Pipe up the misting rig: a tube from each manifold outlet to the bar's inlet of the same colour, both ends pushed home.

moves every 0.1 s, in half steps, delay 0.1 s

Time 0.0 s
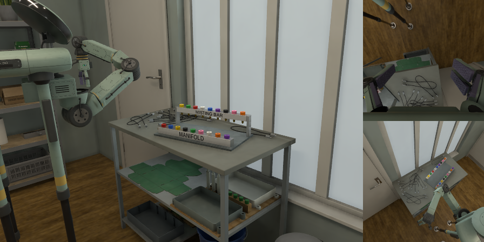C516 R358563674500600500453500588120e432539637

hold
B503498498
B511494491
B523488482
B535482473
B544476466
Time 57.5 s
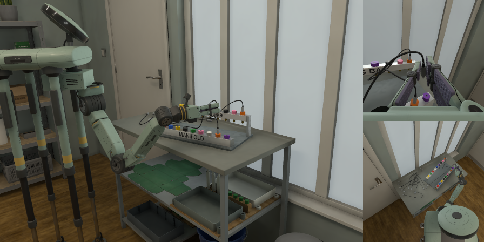C516 R536585581594498534533489406011e420649588

R536590480513500507500
R532560494503500503500
R526534502
R517514504
R510506502
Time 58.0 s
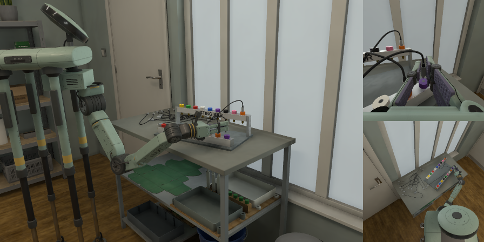C516 R544602577594500533533500406011e419652592

hold
R501500502
hold
hold
hold
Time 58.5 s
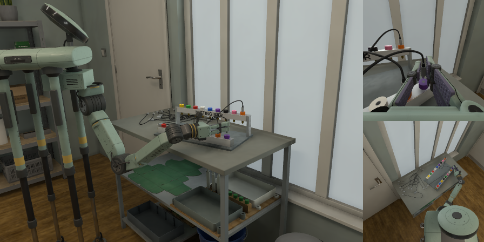C516 R545603578594500533533500406011e419652592

hold
hold
R500500498
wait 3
R500506498
R500512498499502498500
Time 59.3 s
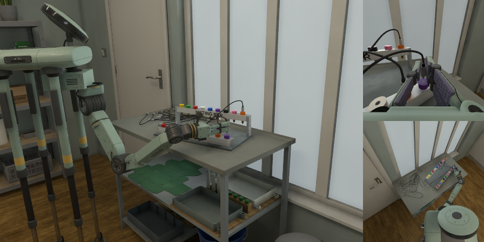C516 R545603577594500533533500406011e419651592

R500514500
R500514502
R500516500
R500522500500498502500
R502530499499500506500
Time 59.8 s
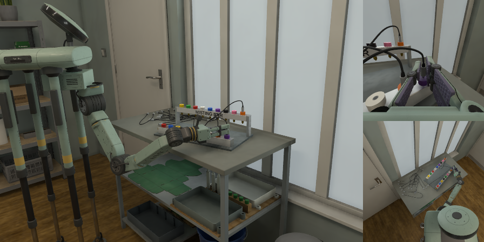C516 R545606578595498533533499405011e418653593

R504538499498500508500
R506546499500500510500
R506546499499500512500
R508546500
hold
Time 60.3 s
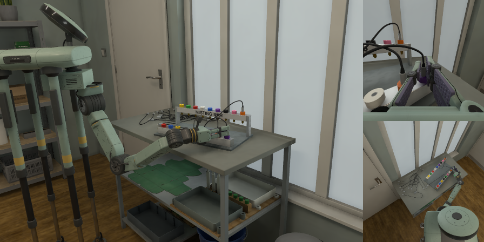C516 R545608578594499533533498406011e418653594

R506534499500500510500
R504520499501500506500
R502508499500500502500
R500498498500500500500
R500496498
hold
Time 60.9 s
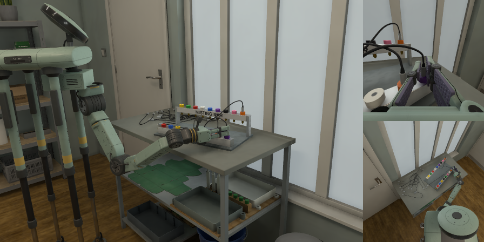C516 R545608578594499533533499406011e418654593

hold
R500496498500500498513
hold
hold
hold
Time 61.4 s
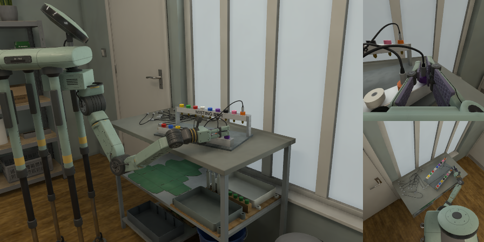C516 R545608578594499533533499406011e418653593

hold
R500500500
hold
hold
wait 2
R485490494
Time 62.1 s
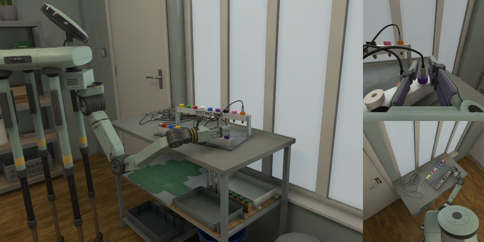C516 R545607577594498533533498406024e418653593

R469474490501498502500
R463444499512484509500
R464418514524470518500
R462404536530462530500
R460406554530460538500
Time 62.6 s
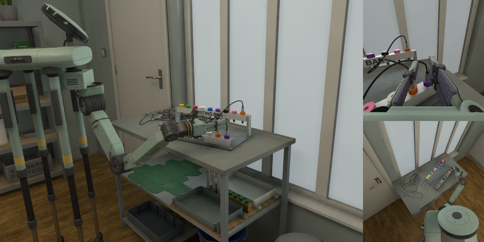C516 R538596578590501543543509410024e419649588

R454412569528460546500
R450426576523464551500e546426464
R446442584517470556500
R440458592511474563500
R437478598504480567500
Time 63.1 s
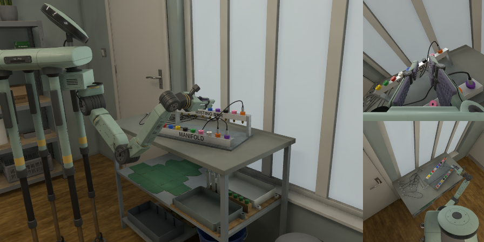C516 R526575596567521571555550433024e430630576

R436494600498486567500
R439502598490494566500e518438478
R436502600484502564500e504418458
R432502599478510563500e496396448
R433504597475516562500e497376452
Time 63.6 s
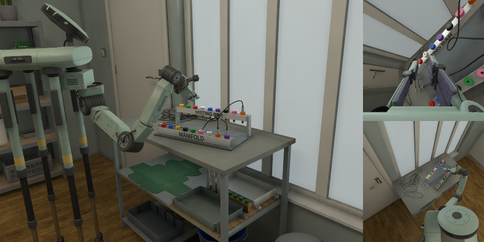C516 R509572621537556574522572435024e436613569

R433504595469524558500e502358466
R432502592466530553500e506346483
R433502589464536545500e511346507
R433502587459542539500e515340530
R435510581455548534500e512336550
